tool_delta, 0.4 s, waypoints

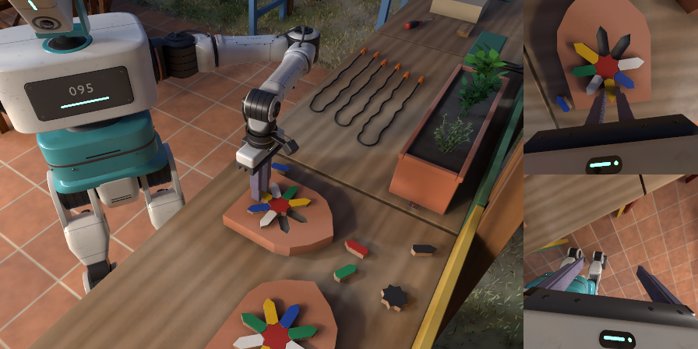R -532 465 495, 0 100 0, -92 0 -39, 128. L 7 742 700, 0 100 0, -57 0 -82, 21. Base. Camera 1620, 1 70 72, 100 -1 0

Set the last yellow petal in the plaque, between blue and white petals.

L500500507500500500515 B500500500
